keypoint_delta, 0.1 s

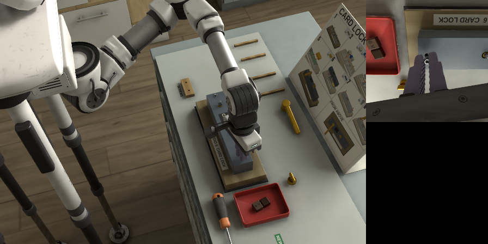R 59 1043 736, -1 100 1, -46 -1 89, 8. Base. Camera 2013, -7 77 64, 100 10 0

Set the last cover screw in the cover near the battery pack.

R500505500496500507504500493 B500500500
